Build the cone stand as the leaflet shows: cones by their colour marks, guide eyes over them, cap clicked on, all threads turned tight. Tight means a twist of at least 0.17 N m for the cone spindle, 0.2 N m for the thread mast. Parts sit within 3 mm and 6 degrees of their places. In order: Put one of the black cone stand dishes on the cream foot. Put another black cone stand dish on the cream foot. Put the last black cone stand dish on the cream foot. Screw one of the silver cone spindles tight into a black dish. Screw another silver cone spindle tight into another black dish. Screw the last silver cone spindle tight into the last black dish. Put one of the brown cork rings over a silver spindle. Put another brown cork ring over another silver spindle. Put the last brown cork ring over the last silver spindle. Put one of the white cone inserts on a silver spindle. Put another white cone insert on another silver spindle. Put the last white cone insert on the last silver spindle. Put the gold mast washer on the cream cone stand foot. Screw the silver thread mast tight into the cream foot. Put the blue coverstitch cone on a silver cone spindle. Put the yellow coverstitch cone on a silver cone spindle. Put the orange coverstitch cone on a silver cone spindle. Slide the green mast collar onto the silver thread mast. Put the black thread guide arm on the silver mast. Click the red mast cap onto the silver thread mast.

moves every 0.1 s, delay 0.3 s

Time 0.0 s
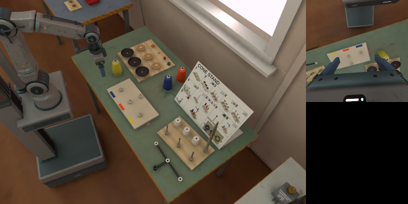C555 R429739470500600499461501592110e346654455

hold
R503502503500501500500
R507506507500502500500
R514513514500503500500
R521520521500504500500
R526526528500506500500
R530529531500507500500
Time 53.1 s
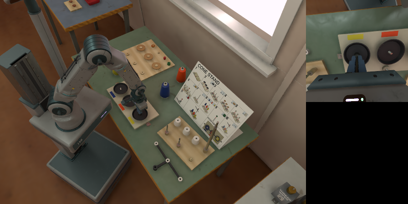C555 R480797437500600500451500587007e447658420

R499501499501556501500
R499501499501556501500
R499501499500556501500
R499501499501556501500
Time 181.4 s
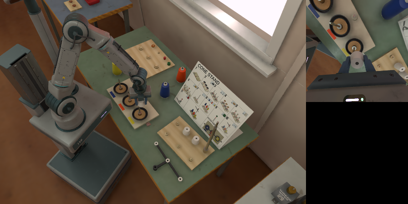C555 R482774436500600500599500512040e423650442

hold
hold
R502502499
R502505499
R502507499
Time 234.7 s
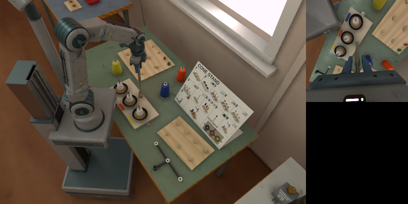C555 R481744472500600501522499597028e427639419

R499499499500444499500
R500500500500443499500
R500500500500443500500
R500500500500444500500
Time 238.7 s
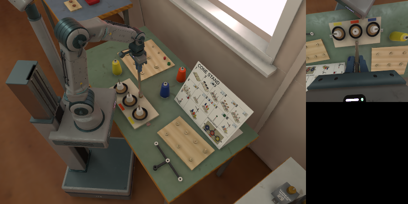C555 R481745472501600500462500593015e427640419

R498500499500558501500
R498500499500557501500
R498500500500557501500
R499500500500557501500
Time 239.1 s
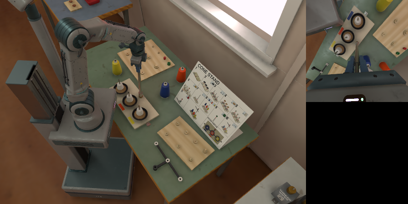C555 R481745472500600500533500594015e428640419

R499500500500557501500
R499500500500551501500
R499500500500538500500
R499500500500523500500
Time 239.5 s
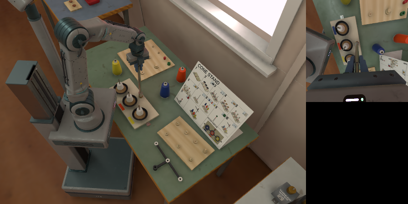C555 R481745472500600500592500540015e427640419

R499500500500510500500
R499500500500503500513
hold
hold
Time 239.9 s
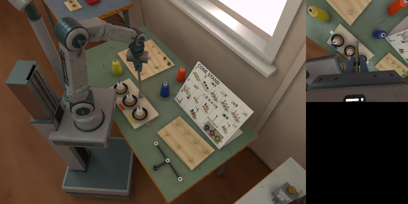C555 R481745472500600500599500483015e427640420

hold
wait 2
R501500500501489500500
R501500500501477500500
R500500500500462500500
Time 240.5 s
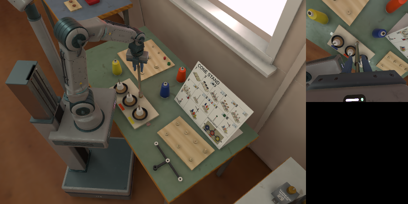C555 R480745472500600500598500481028e427639420

R500499500500451500500
R500499500500445500500
R500500499500444500500
R500500500500443499500
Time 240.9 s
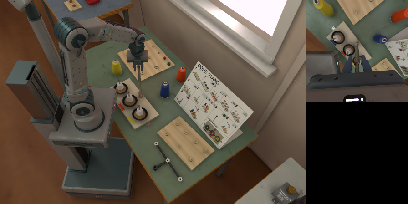C555 R481745472500600501599500512028e427639419

R500500500500443499500
R500500500500443500500
R500500500500444500500
R500500500500444500500
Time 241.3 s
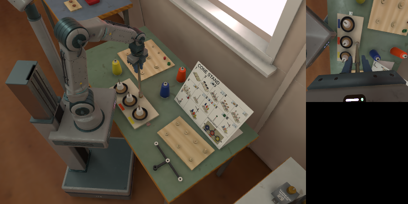C555 R481745472500600500559500580028e427640419

R499500500500444500500
R500500499500443500500
R500500500500443500500
R500500500501443500500
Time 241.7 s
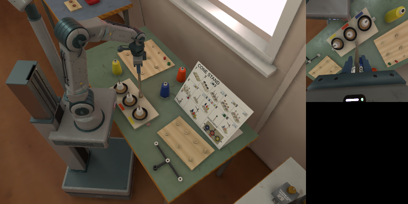C555 R481745472500600500481500598028e427640419

R500500500501444499500
R500500499500444499500
R500500500500443499500
R500500500500443500500e504500497
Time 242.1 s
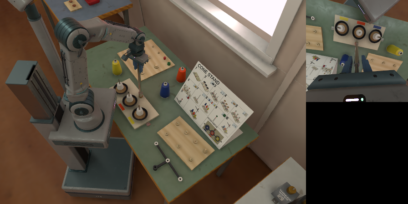C555 R481745472499600500415499552028e428640419

R500500500500444500500
R500500499500444500500
R500500500500443499500
R500500500500443499500
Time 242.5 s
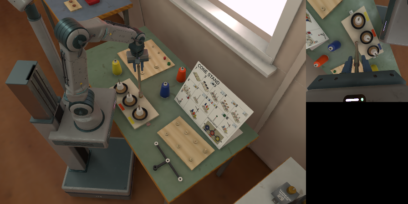C555 R481745472500600500404500473028e428640418

R500500500500446500500
R500500500500456500500
R500500500501469500500
R500499500501484500500
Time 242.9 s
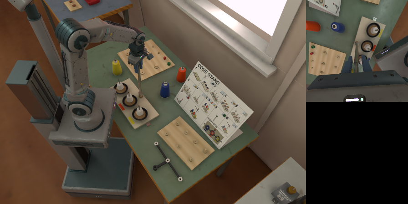C555 R481745472500600500455500411028e429640418

R500500500500495500500
R500500500
R500500500500500500500
hold
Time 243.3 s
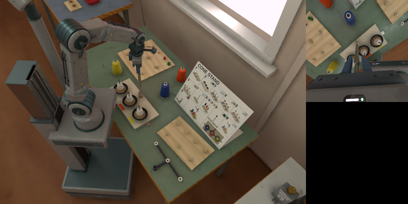C555 R481744472500600501501501400028e429640418

R500500500500500500472
hold
hold
hold
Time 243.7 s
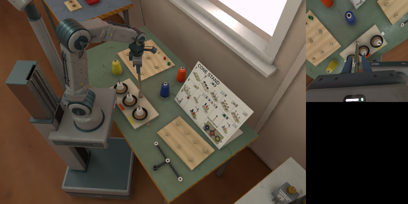C555 R481745472500600500502500400028e429640418

R500500499500502500500
R500500499500510500500
R500500499500522500500
R500500500500538500500
R500500499500550500500
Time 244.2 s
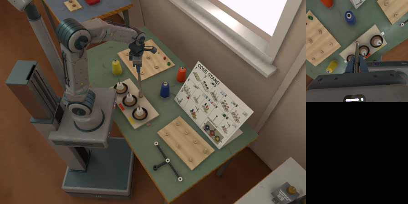C555 R481745472500600500501500400015e429640418

R500500499500555500500
R500500499500556501500
R500500499500557501500
R499500499500557501500
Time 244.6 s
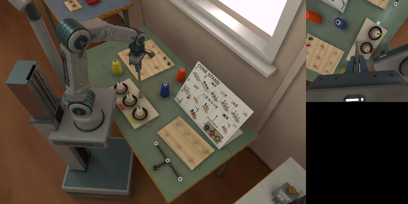C555 R481745472500600500452500412015e429640418

R499500499500556501500
R499500499500556501500
R499500499500557501500
R499500499500557501500
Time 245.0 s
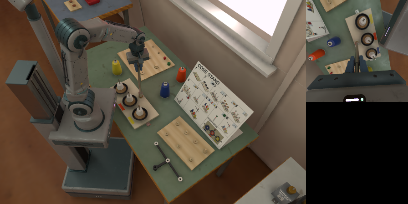C555 R481745473500600500403500475015e428640418

R499500499500557501500
R499500499500557501500
R499500499500556501500
R499500499500556501500
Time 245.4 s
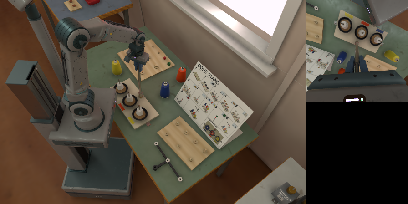C555 R481745473501600500422500563015e428639419

R499500499500556501500
R499500499501557501500
R499500499501557501500
R499500499501557501500
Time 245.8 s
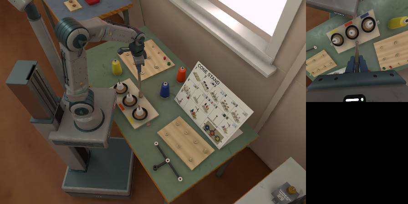C555 R481745472501600500493500600015e428639419

R499500500501556501500
R499500500501556501500
R499500500501557501500
R499500500500555501500
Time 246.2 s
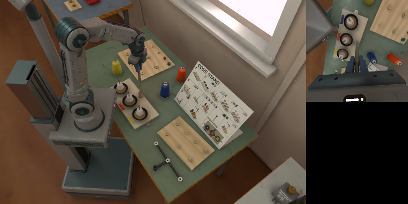C555 R481745472500600500569500573015e428639419

R499500500500544501500
R499500500500531501500
R499500500500516500500
R499500500500506500513
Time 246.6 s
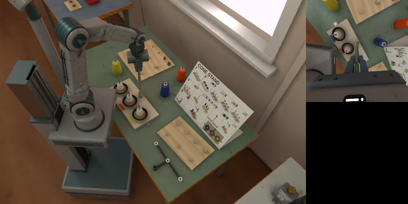C555 R481745472500600500600500510015e427639420

hold
hold
hold
hold
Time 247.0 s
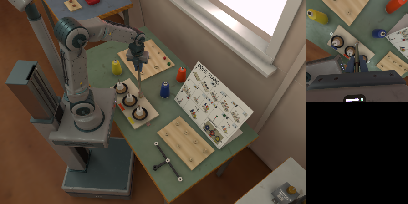C555 R481745472500600500598500480026e427639420

hold
R501500499500489500500
R501500499500477500500
R500500500500462500500
R499500500500450500500
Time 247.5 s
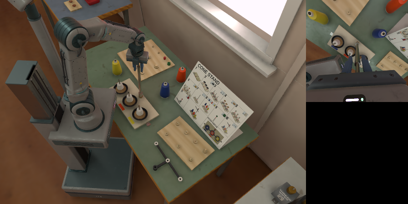C555 R481745472500600500598500482028e427639420

R500500500500445500500
R500500500500444500500
R500499500501443500500
R500500500501443500500
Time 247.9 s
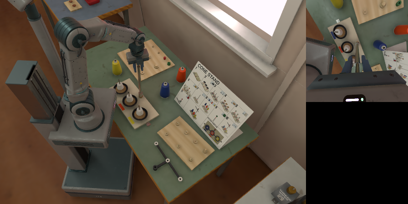C555 R481745472500600500591500541028e427639420

R500500500500444500500
R500500500500444499500
R500500500500443499500
R500500499500443500500
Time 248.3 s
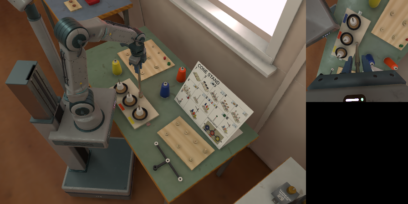C555 R481745472500600501532500595028e427639419

R500500500500443500500
R500500500500444500500
R500500500500444499500
R500500500500443500500
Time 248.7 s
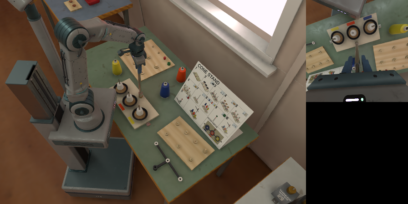C555 R481745472500600500452500588028e428639419

R500500499500443500500
R500500499500444500500e502500496
R500500500501444499500
R501500500501444500500
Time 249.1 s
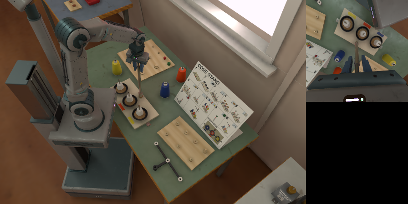C555 R481745472499600500403499524028e428640419

R499499500500443500500
R500500500500443499500
R500500500500443499500
R500500500500446500500
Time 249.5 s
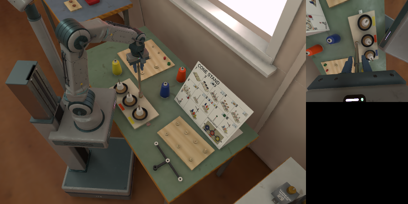C555 R481745472499600501416500445028e429640418

R500500500500456500500
R500500500501469500500
R500500500500484500500
R500500500500495500500
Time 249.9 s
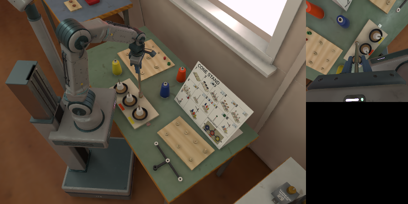C555 R481745472499600500481500402028e429640418

R500500500
hold
hold
R500500500500500500472
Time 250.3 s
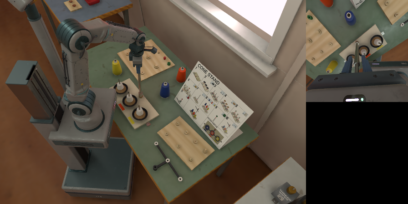C555 R481745472499600500502500400028e429640418

hold
hold
hold
hold
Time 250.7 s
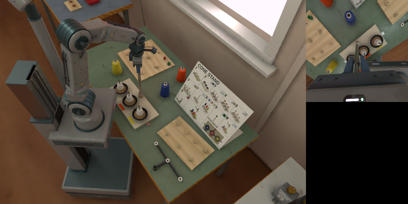C555 R481745472500600500502500400015e429640418

hold
R500500499500518500500
R500500499500538500500
R500500499500550500500
R500500499500554500500
R500500499500556500500
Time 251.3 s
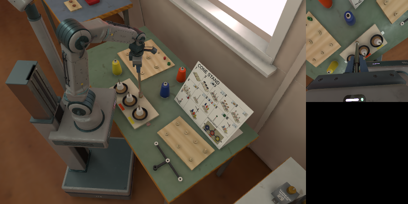C555 R481745472500600500492500400015e429640418

R500500499500557500500
R500500499500558501500
R500500499500558501500
R499500499500557501500
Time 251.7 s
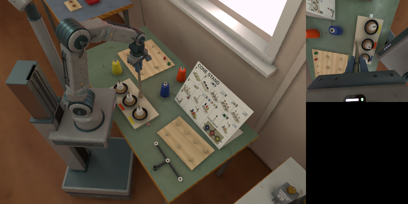C555 R481745472500600500426500433015e429640418

R499500499500554501500
R499500499500542501500
R499500499500528501500
R499500498500521501500
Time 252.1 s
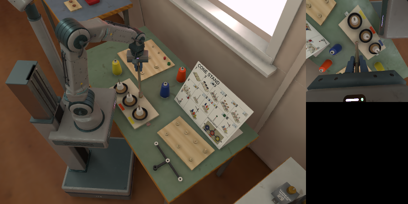C555 R481745473500600500400500509015e428640419

R499500498500519501500
R499500499500519501500
R499500499500522501500
R499500499500534501500
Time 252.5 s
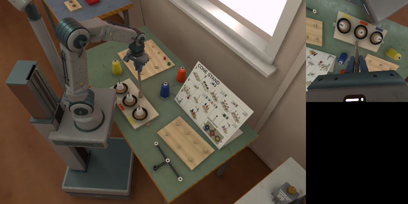C555 R481745472500600500416500554015e428640419

R499500499500548501500
R499500499500555501500
R499500499500557501500
R499500499500557501500
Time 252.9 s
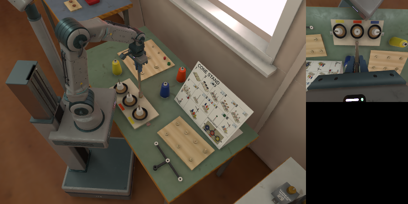C555 R481745472501600500441500580015e428640419

R499500499501556501500
R499500499501553501500
R499500499501547501500
R499500499501534501500
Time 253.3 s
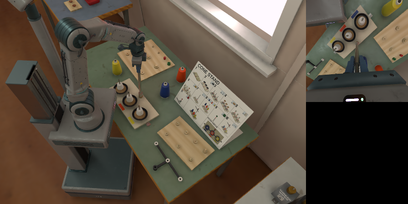C555 R481745472501600500527500596015e428640419

R499500499501523501500
R499500499501518501500
R499500499500517501500
R499500499500516500500
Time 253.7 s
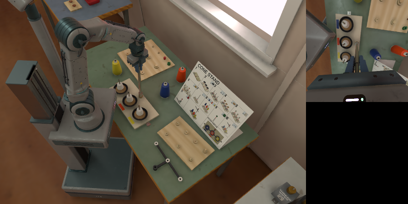C555 R481745472500600500574500568015e428640420

R499500499500516500500
R499500499500512500500
R499500499500508500500
R500500500500498500500
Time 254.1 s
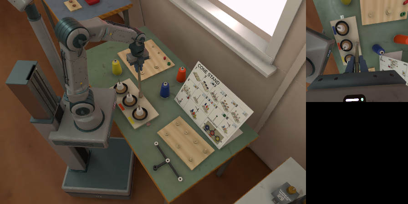C555 R481745472500600500588500547015e428640420

hold
hold
hold
hold
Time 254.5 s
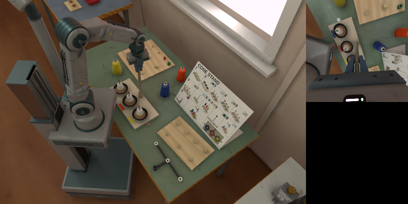C555 R481745472500600500592500538015e428640420

R500500500500499500515
hold
hold
hold
R500500499500502500500
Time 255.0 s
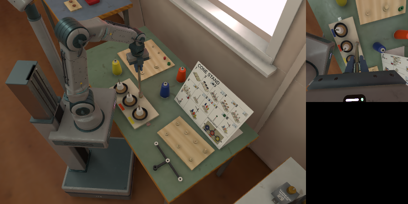C555 R481745472500600500591500541029e428640420

R500500499500508500500
R499499502500510500500
R497496509499506500500
R494496516497502499500
R493499522492500497500
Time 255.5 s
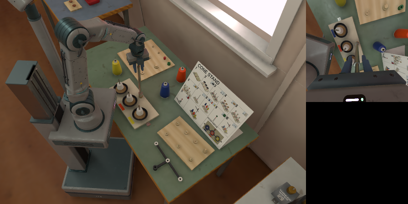C555 R481745472500600500593500536030e428640420

R492504522487500496500
R494509520484500495500
R496516515483500494500
R497528509483500494500
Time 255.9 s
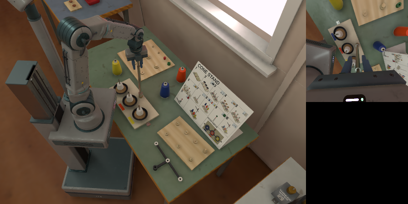C555 R479744478502600494595500531030e431640422

R499539504484500494500
R501548499486500495500
R501551497487500496500
R501552495487500496500
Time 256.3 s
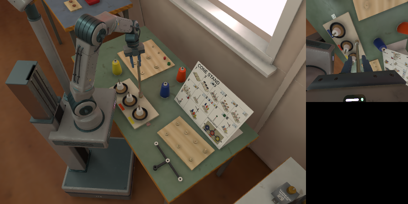C555 R477754485511594468595500531030e447648439

R502552495487500496505
R503552492488500496500e509536547
R503549490490500496500e496533547
R503542489492500497500e488529542
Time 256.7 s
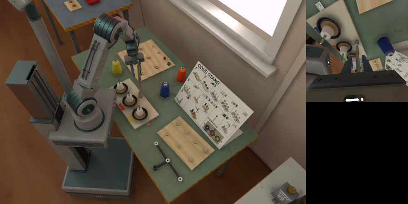C555 R477772484516586452595500531030e455658452

R503533489494500498500e487524534
R503524491496500498500e488518524
R501515494498500499500e491512516
R501506498499499499500
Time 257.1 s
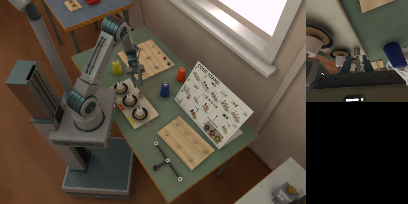C555 R478793480520576439595500531035e456672472

hold
R500500500500500500500
hold
R501500497
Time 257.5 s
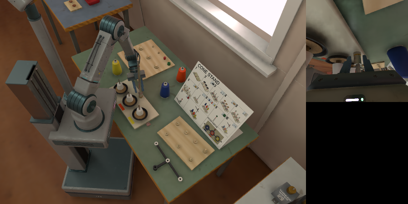C555 R479800477521573435595500531035e452678479

R503501491e495498501
R505502485e491498503
R505503484e490498504
R504502487e492499503
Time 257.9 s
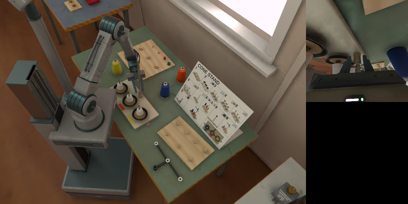C555 R480800477521573435595500531035e452678479

R502501493e495500502
hold
hold
R500500500500500500465
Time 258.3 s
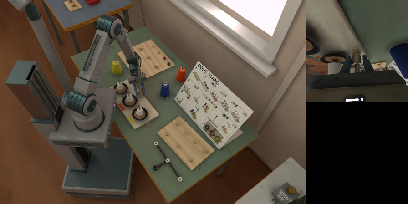C555 R482801471521573435595500531035e448677480

hold
hold
hold
hold
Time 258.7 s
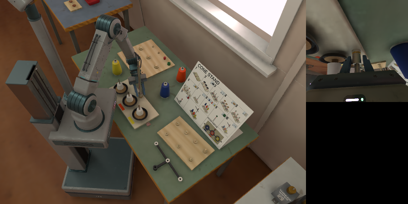C555 R482801470521573435595500531025e448677481

hold
R500500500500503500500
R500500500500506500500e500502502
R500500500500508500500
R500500500500508500500e499503503
R500500500500508500500
R500500500500507500500e498503503
